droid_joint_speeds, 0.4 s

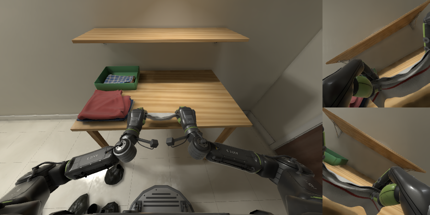R joints 36 42 -71 130 -34 -71 87, 478 -88 100, 72 17 -67, 68 0 73, 0, tips 16 36 125, 22 51 126, 5 50 127, -12 47 122, -28 49 109. L joints 29 39 -65 130 -36 -70 81, 471 84 95, 72 -16 -68, -69 -1 -73, 0, tips 13 -39 125, 19 -54 126, 4 -53 126, -12 -45 120, -28 -49 110. Torso joints 324. Base. Head 0 46. Camera 102 0 534, 70 0 -72, 0 -100 0

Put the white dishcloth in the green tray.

[0.12, -0.07, 0.08, 0.03, 0.27, -0.08, -0.15, 0.99, 0.000, 0.000, 0.000, 0.000, 0.000, 0.000, 0.000, 0.000, 0.000, 0.000, 0.000, 0.000, 0.000, 0.000, 0.000, 0.12, 0.04, 0.10, 0.06, 0.31, -0.03, -0.12, 1.00, 0.000, 0.000, 0.000, 0.000, 0.000, 0.000, 0.000, 0.000, 0.000, 0.000, 0.000, 0.000, 0.000, 0.000, 0.000, 0.000, 0.000, 0.000, 0.000, 0.00, 0.00]
